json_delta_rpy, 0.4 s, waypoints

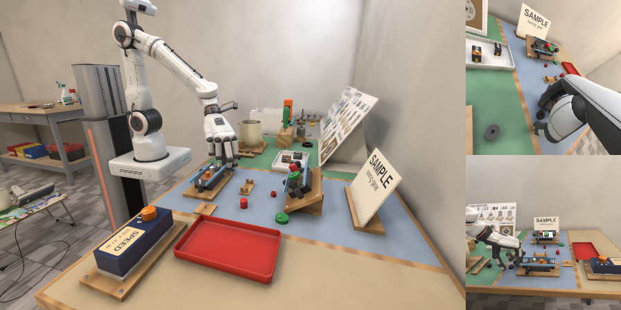R 495 -88 25, 0 0 -100, 66 -75 0, 40, tips 21 36 176, 33 97 178, 9 97 178, -14 57 94, -31 56 85. Base. Camera 774 -805 340, -31 89 -34, 95 32 -3

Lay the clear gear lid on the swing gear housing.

{"arm": {"position": {"x": -0.9, "y": -1.5, "z": -0.5}, "rotation": {"roll": 0.2, "pitch": 0.1, "yaw": -0.5}, "grip": 0.19, "thumb": {"thumb_x": 0.1, "thumb_y": 7.2, "thumb_z": 0.0}, "index": {"index_x": 0.0, "index_y": -6.5, "index_z": 0.0}, "middle": {"middle_x": 0.0, "middle_y": -8.6, "middle_z": 0.1}, "ring": {"ring_x": 0.0, "ring_y": 0.1, "ring_z": -0.3}, "little": {"little_x": 0.5, "little_y": 0.2, "little_z": 0.2}}}
